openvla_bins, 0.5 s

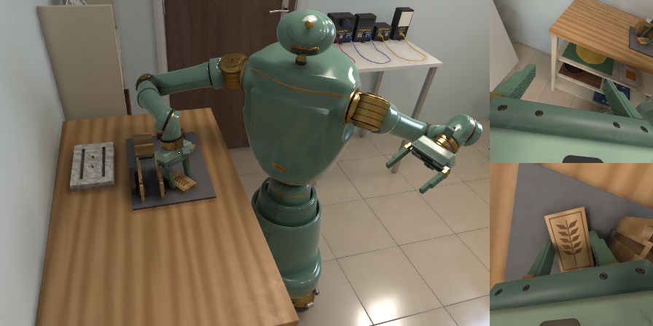R -211 53 1277, 9 86 50, -66 42 -62, 55. L 445 35 1078, -79 61 -8, -49 -55 68, 110. Base. Camera 1728, 6 -78 -62

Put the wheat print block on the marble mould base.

128 121 123 128 128 128 106 128 128 128 128 128 128 255 128 128 128
